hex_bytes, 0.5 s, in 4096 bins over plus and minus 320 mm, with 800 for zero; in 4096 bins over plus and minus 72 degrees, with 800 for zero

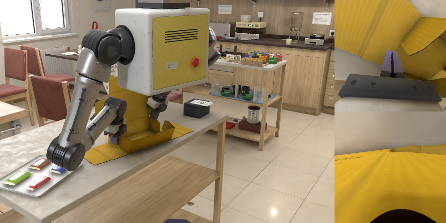R -64 575 1644, -24 94 24, 71 1 70, 0. L -224 609 1410, -7 98 20, 44 -15 89, 2. Base. Camera 665, 0 32 95, 100 0 0

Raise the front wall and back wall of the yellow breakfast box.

800800800800800800FCF83E80A88C8B062A7C9FFF800800800
